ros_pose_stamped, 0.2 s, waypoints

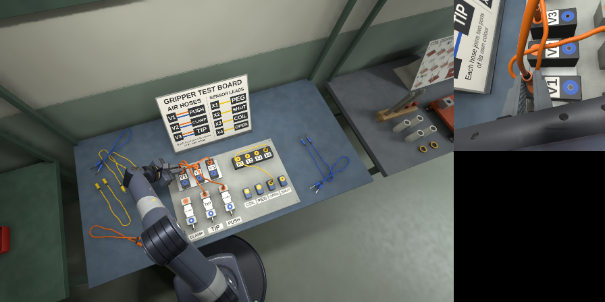R 572 16 115, 18 -68 -71, -96 -27 1, 13. Base. Camera 210 -50 1086, 35 -16 -92, -34 -94 3
pose: {position: {x: 0.5724, y: 0.0157, z: 0.1146}, orientation: {x: 0.737, y: -0.558, z: 0.300, w: 0.235}}
gripper: {position: 0.0126}
base: {forward: 0.0000, left: 0.0000, turn_left: 0.000}

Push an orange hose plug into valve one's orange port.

pose: {position: {x: 0.5719, y: 0.0161, z: 0.1089}, orientation: {x: 0.738, y: -0.557, z: 0.300, w: 0.235}}
gripper: {position: 0.0002}
base: {forward: 0.0000, left: 0.0003, turn_left: 0.000}
